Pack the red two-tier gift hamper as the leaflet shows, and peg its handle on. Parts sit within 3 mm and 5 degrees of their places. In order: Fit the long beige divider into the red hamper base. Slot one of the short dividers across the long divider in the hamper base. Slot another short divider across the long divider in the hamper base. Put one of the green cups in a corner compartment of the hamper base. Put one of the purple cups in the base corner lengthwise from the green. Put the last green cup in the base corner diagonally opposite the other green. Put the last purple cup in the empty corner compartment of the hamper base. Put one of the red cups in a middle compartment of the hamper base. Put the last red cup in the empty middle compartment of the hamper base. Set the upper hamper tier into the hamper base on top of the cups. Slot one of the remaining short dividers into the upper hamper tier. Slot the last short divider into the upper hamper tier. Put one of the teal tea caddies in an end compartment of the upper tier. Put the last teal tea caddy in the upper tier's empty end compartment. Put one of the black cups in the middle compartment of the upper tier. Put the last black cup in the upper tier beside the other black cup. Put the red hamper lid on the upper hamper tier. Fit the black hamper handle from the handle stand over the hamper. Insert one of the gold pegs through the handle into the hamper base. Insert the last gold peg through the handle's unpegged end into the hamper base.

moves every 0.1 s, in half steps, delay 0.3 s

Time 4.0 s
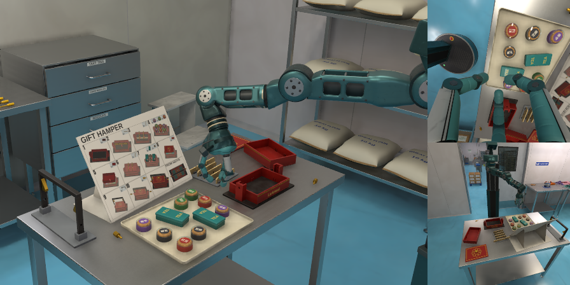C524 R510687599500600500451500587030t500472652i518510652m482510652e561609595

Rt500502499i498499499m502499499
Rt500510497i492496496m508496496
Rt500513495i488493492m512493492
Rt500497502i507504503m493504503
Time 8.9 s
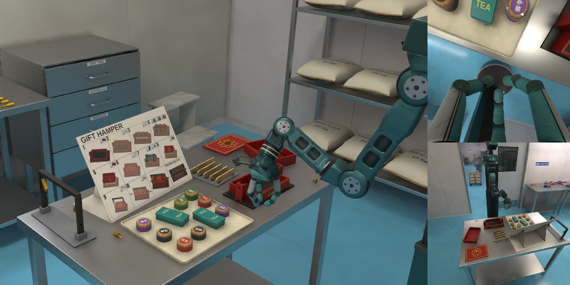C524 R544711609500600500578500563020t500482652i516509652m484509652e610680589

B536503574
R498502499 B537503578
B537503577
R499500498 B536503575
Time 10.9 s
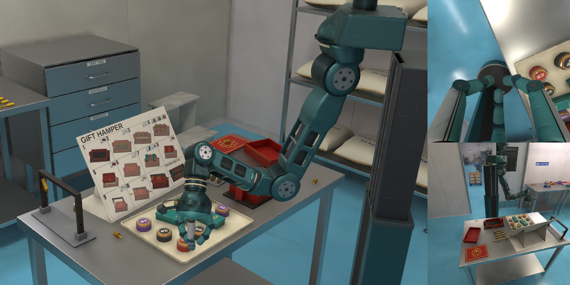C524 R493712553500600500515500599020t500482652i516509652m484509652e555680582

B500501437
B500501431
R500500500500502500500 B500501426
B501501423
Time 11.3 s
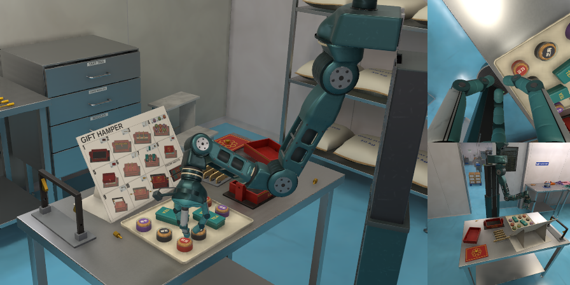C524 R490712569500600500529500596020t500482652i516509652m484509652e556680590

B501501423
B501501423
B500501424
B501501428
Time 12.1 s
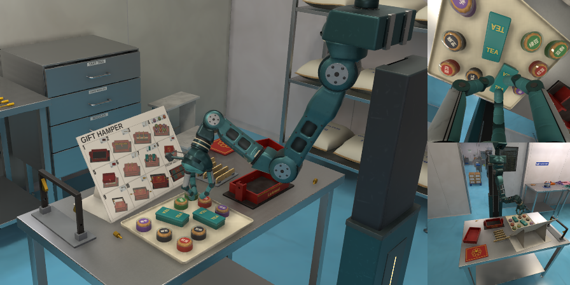C524 R494712619500600499567500574020t500482652i516509652m484509652e563680611

B501501466
B500501476
R499500498 B500501487
R499500496502498499500
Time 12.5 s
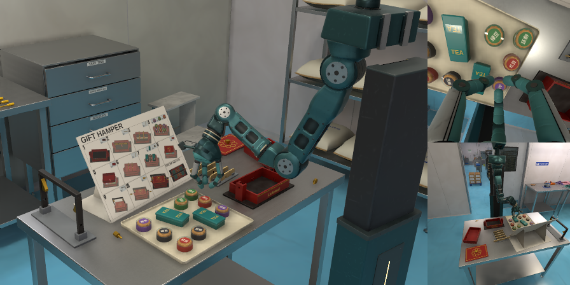C524 R503712639500600499580500560020t500482652i516509652m484509652e568680617

hold
R498500501500500500500
hold
hold
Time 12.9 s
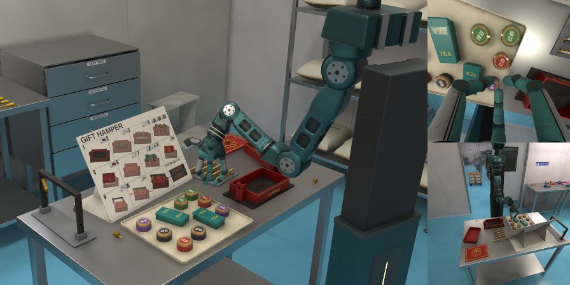C524 R506712644500600500582500557020t500482652i516509652m484509652e570680619

hold
hold
hold
R497500521500510500500 B500500500
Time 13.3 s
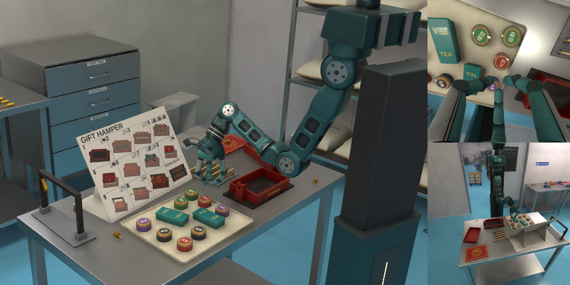C524 R505712644500600500582500557020t500482652i516509652m484509652e570680619

R492500546498522501500
R487500576499538502500
R485502599497550503500
R483502614496556501500
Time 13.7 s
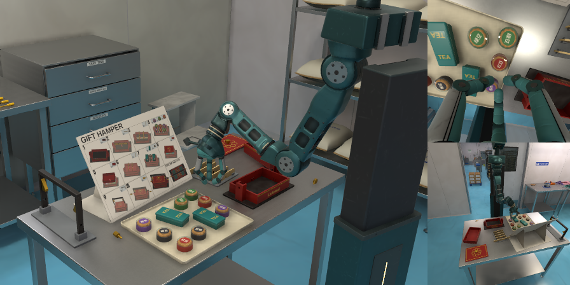C524 R505712647500600500585500553020t500482652i516509652m484509652e569679620

R481502621496560501500
R478504624496562499500
R475506623498562499500
R479512622501562498500
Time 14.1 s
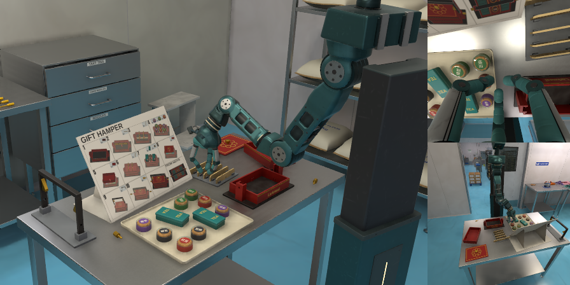C524 R501712669498600497599502517020t500482652i516509652m484509652e566675629

R489520619506562498500
R498528606509556502500
R506532590509546504500
R508534568509534504500
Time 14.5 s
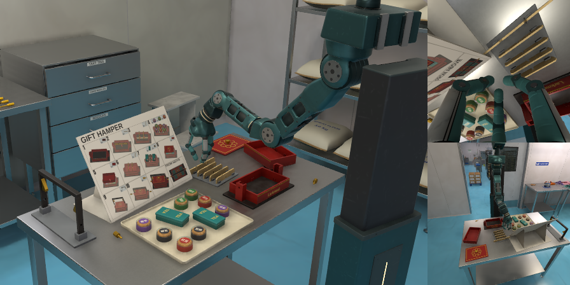C524 R497714696498600495595500470020t500482652i516509652m484509652e558665642

R507534548509524504500
R504530524507512502500
R502522506
hold
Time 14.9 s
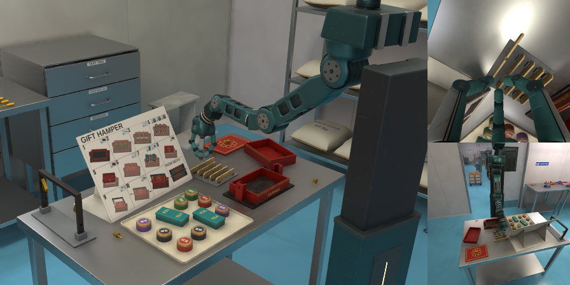C524 R498721714496600501581504442020t500482652i516509652m484509652e555657651

hold
R499502498
hold
R500500500
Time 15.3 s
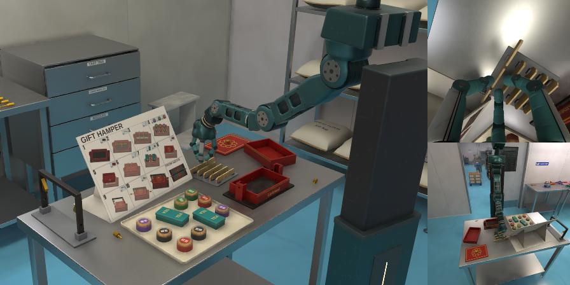C524 R498725717495600504579506439020t500482652i516509652m484509652e555656652

hold
hold
R502510499
R501522498
R502526499
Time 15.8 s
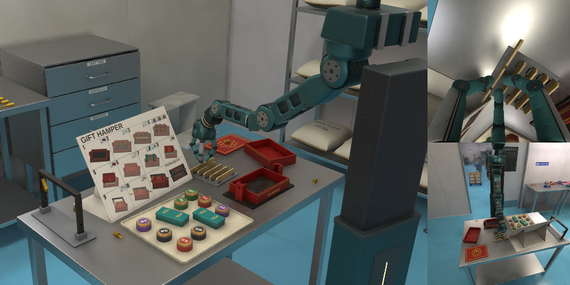C524 R498725716495600504579506439020t500482652i516509652m484509652e555656652

R500522500
R500516500
R500512500
hold
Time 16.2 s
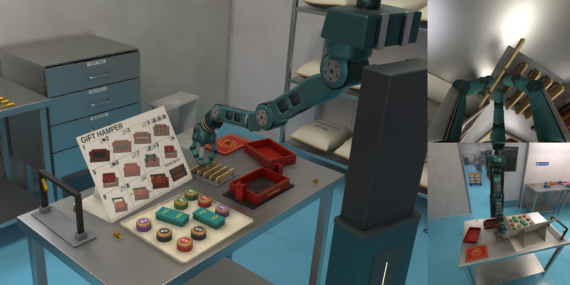C524 R499730716495600504579506439020t500482652i516509652m484509652e554655653

R500502500
hold
Rt500505500i497498500m503498500
hold
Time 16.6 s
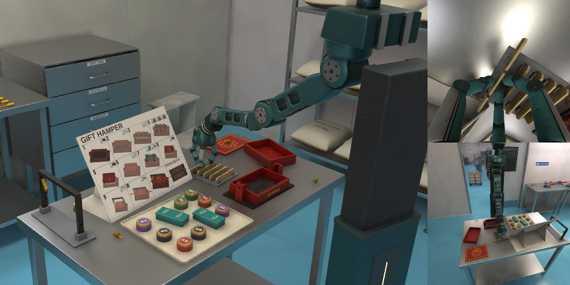C524 R499732716495600504579506439020t500482652i516509652m484509652e553653654

Rt500505500
Rt500505500i496498500m504498500
Rt500505500
Rt500505500i496498500m504498500
Rt500499500i501500500m504498500
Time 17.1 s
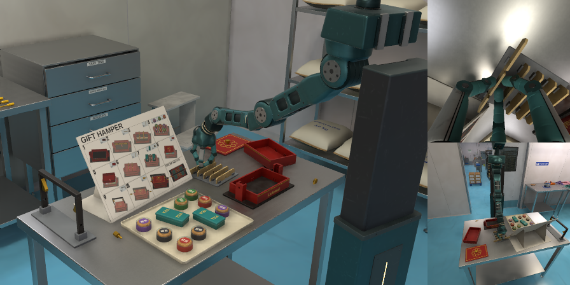C524 R499732716495600504579506439013t500486652i513508652m487508652e553653654

Rm505497500
Rm505497500
Rt500508496i493496496m506496496
Rt500519491i481489488m518490487
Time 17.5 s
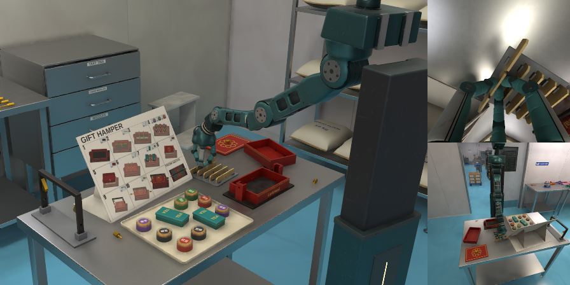C524 R498732716495600504579506439008t500488653i511507653m489506653e553653654

Rt500527484i471483478m527484476
Rt500528483i473484478m528484475
Rt500528482
hold
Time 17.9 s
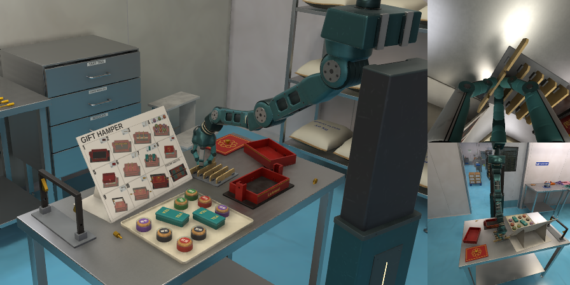C524 R499732716495600504579506439002t500488653i508504650m493504652e553653654

hold
R513496517
R525492533
R525478533
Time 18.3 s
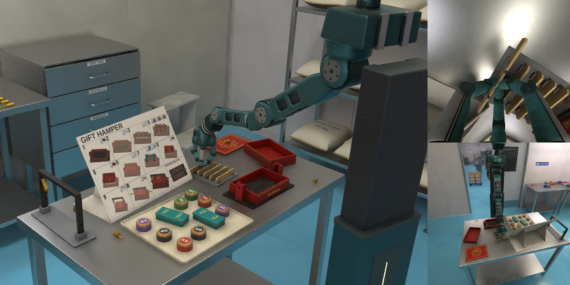C524 R499732716495600504579506439000t500489653i506503649m494503651e553653654

R523468525
R527458509498500499500
R537456492497498497500
R553454480495496497500
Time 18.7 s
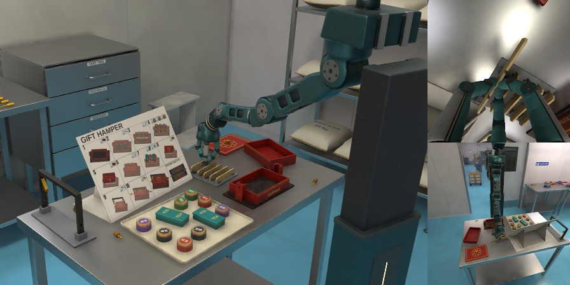C524 R503730721495600504579506439000t500489653i506503649m494503651e555651657

R568454469493496496500
R583464455493492498500
R593476440492490500500
R592486426494492502500
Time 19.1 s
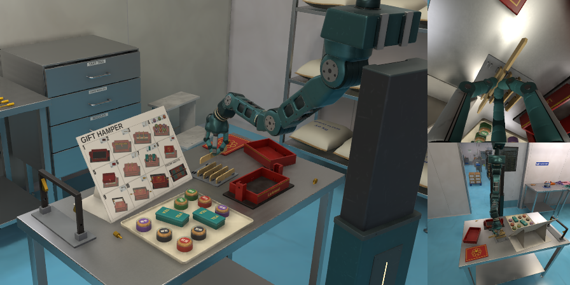C524 R513719720497600501580503441000t500489653i506503649m494503651e562660653

R587488416499496502500
R579490410502498501500
R574492405504500499500
R565494410506500498500
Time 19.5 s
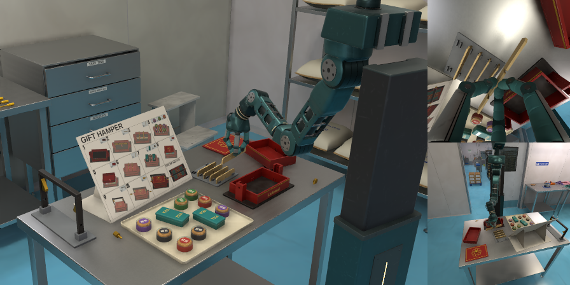C524 R530714708497600498583502445000t500489653i506503649m494503651e575673642

R553496421504500499500
R542502439502500499500
R530510457501500498500
R515516477
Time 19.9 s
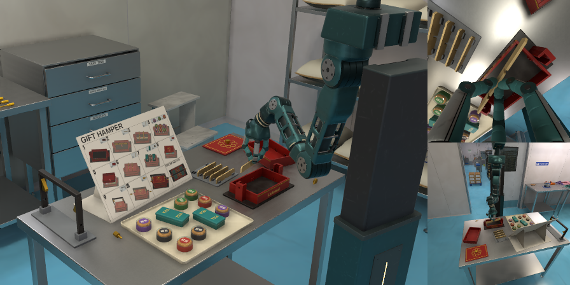C524 R548712686496600502584505445000t500489653i506503649m494503651e587682621

R502520493
hold
R500504500
hold
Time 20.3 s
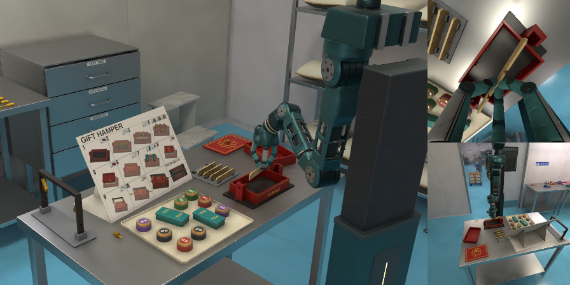C524 R554714678497600504584505445000t500489653i506503649m494503651e591685610

R500500500
hold
hold
hold
R498514501501502498500
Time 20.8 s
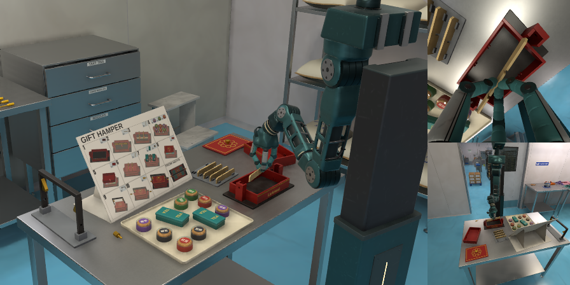C524 R554715678497600503584504445000t500489653i506503649m494503651e592685610

R498528499
R499530498501502498500
R500526500
R500522500
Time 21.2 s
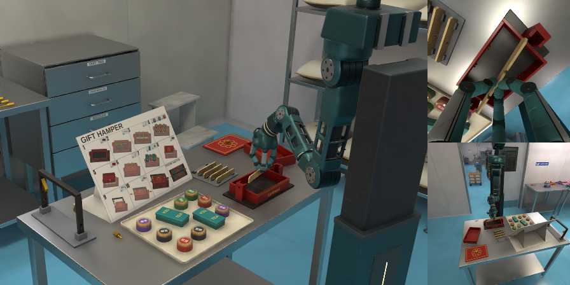C524 R553716678497600504583504445000t500489653i506503649m494503651e592685609

R500518500500502500500
R500512500500510500500
R500506500500518500500
R499504498500522500500
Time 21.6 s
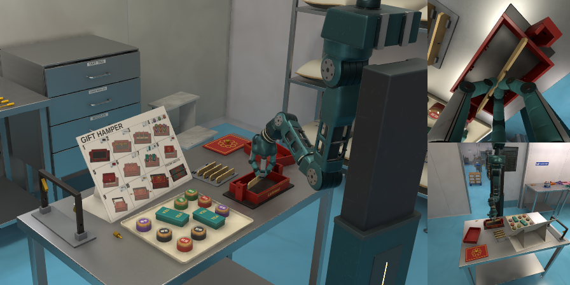C524 R553723678499600504583503444000t500489653i506503649m494503651e592685607

R500506500500522500500
R500510500
R500514500500504500500
R500514500
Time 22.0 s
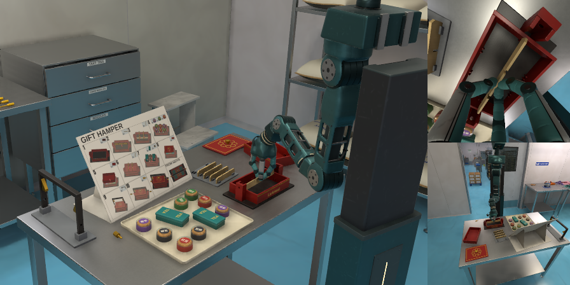C524 R553724677499600504574503433000t500489653i506503649m494503651e593685606

R500510500
hold
hold
R500500500
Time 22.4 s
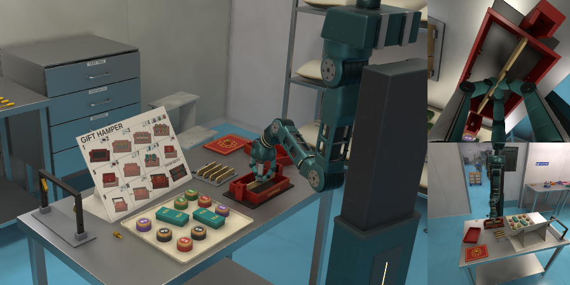C524 R553727678499600504572503430000t500489653i506503649m494503651e593685605

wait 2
R498502501
R498504501500498500500
R499504502
R501504502
hold
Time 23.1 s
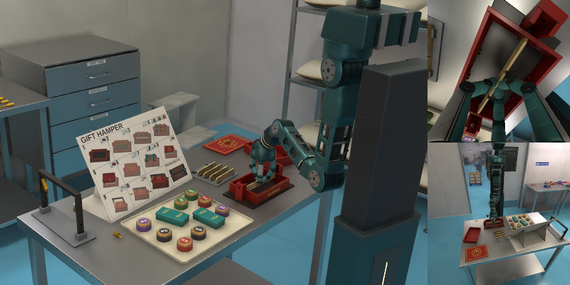C524 R553728677499600504572503431000t500489653i506503649m494503651e593685604

R501502498
R501502498
R503502497
R503502497
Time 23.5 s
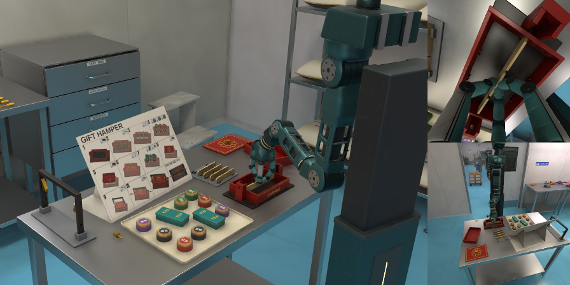C524 R553728678499600504573503431000t500489653i506503649m494503651e593685605

R501502498
hold
R498502501
R498504501
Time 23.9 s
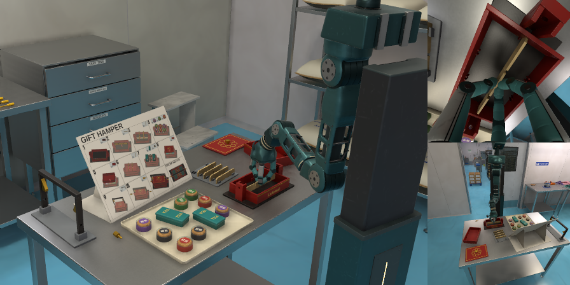C524 R553729677499600504573503431000t500489653i506503649m494503651e594685604

R499504502
hold
R500500500
hold
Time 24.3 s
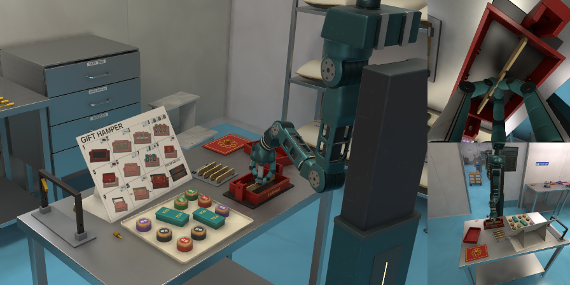C524 R553729677499600504573503431000t500489653i506503649m494503651e594685604

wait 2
R500506500
R500510500
R500510500
R500508500
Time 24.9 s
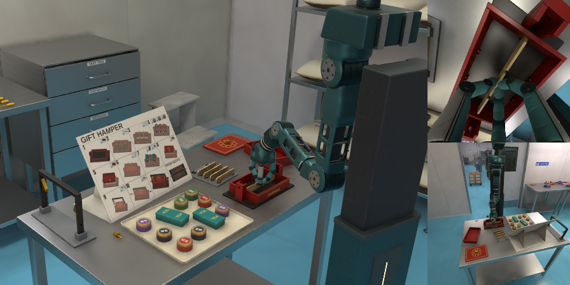C524 R553730677499600504573503431000t500489653i506503649m494503651e593685604

hold
R500502500t500522487i480489485m520488484
Rt500508497i493496496m507496496
Rt500499500i501500500m499500500
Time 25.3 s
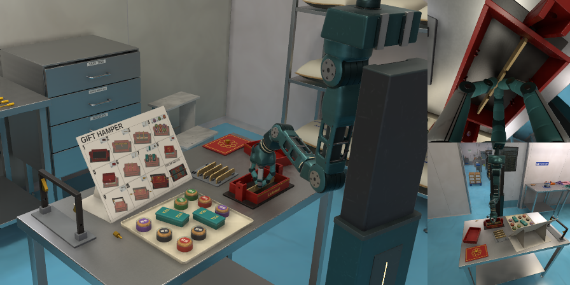C524 R553732677499600504573503431000t500489653i506503649m494503651e594685604

Rt500499500
Rt500498499i502501499m499501499
Rt500499499i502501499m498501499
Rt500496499i504502501m495503500
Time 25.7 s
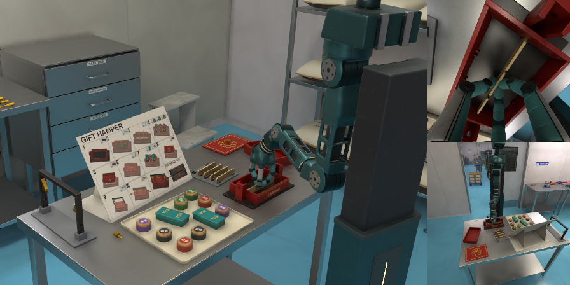C524 R553732677499600504573503431003t500487653i507504650m493504651e594685604

Ri505503502m493504501
Ri505503503
Ri504502502m496502501
Rt500501500
Rt500501500i502501501
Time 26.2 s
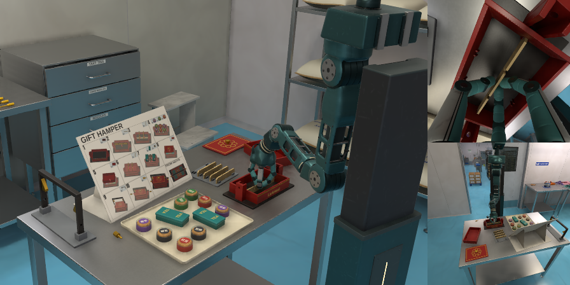C524 R553732677499600504573503431011t500483652i510506650m489506651e594685604

Rm500500501
R500496500
R500494500
R500490500
R502484499
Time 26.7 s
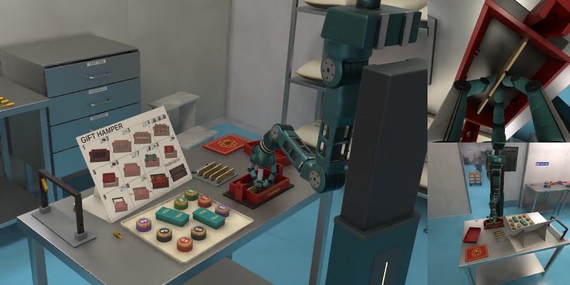C524 R553732677499600504573503431018t500483652i515508652m485509652e594685604

R500478500
R500478500
R500486500
hold
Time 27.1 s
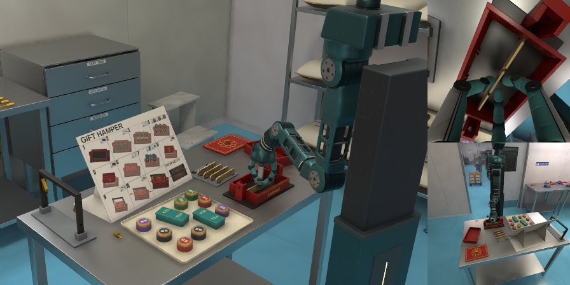C524 R553729677499600504573503431017t500483652i515508652m485508653e594685604

hold
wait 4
R491486506t500499500i501501500m499501500
R480474518
R460468538501498502500
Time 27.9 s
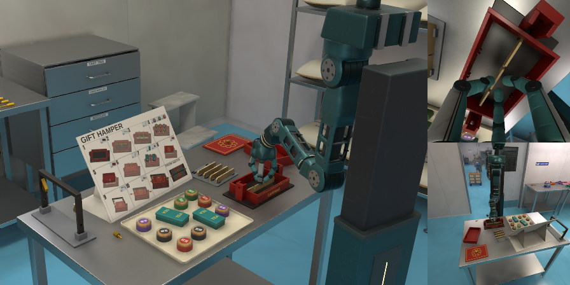C524 R553727677499600504573503431017t500483652i515508652m485508653e593685605

R444470552499494504500
R430480564497488505500
R426496572497484505500
R429506567501488504500
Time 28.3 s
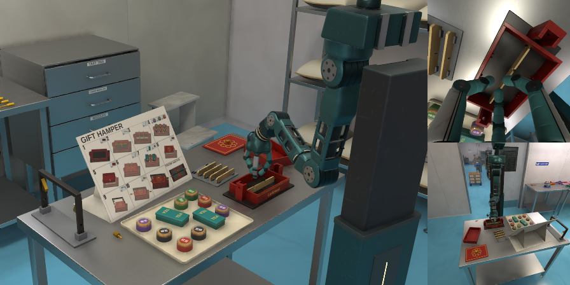C524 R547721683498600504573504432020t500482652i516509652m484509653e590685611

R440514555
R457520541502498501500
R472524526
R485522512
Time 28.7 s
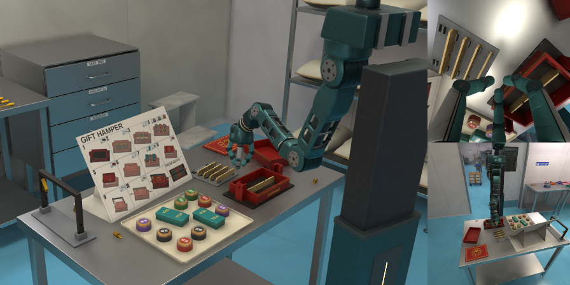C524 R531721698496600503579505439020t500482652i516509652m484509653e580680628

R495518503
R500510500
hold
R502500499
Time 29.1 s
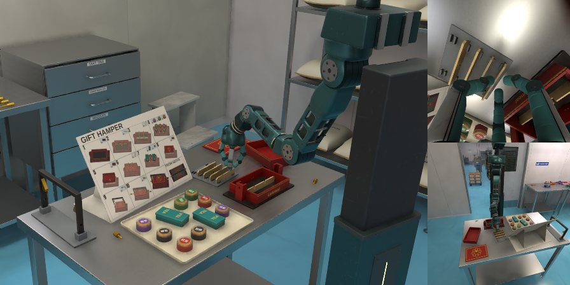C524 R526725703495600503579506439020t500482652i516509652m484509653e576677634

hold
hold
R502514499
R502526499
R502526499
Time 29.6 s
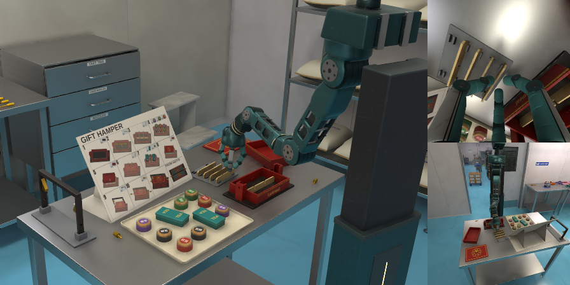C524 R526726703495600503579506439020t500482652i516509652m484509653e576677633

R500518500
R500510500
hold
hold
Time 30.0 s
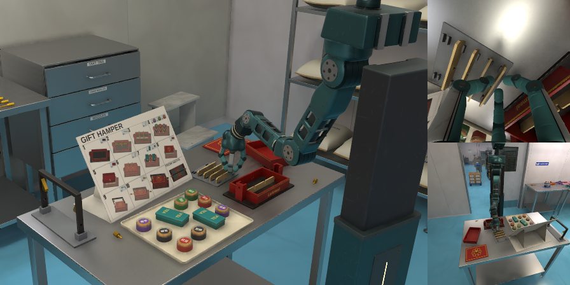C524 R526730703495600503579506439020t500482652i516509652m484509653e576677633

Rt500502500i498499500m503498500
Rt500505500i496498500m505497500
hold
Rt500505500i496497500m505497500
Rt500505500i496497500m505497500
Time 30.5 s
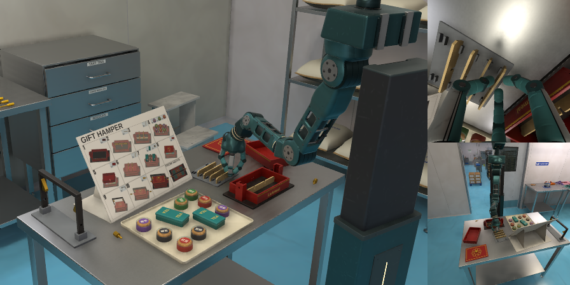C524 R526732703495600503579506439019t500482652i516509652m485509653e576677633

Rt500505500i496497500m505497500
Rt500499500i495497500m501500499
Ri495497499
Ri494496499
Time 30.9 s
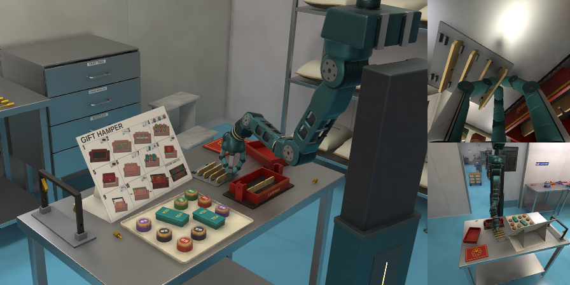C524 R526732703495600503579506439009t500487653i512507653m489506653e576677633

Rt500513494i488493492m514492492
Rt500523488i478487482m525486483
Rt500529482i470483472m532482473
hold
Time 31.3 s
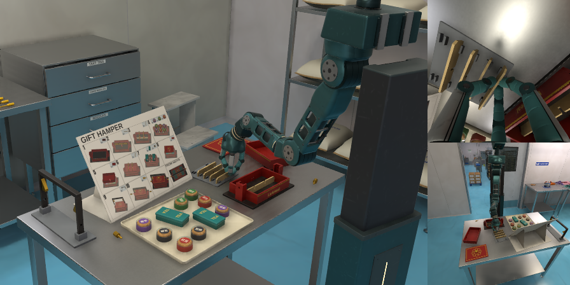C524 R526732703495600503579506439006t500486653i507504653m491505652e576677633

Rt500527483i472484474m529483475
R500500500
hold
hold
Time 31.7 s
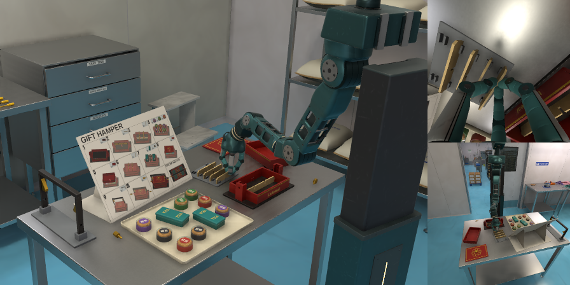C524 R526732703495600503579506439000t500489652i505503651m495503651e576677633

R500480500
R500462500502498499500
R500460500509488504500
R501468498516474506500
R501470498525460508500
R501472498531452506500
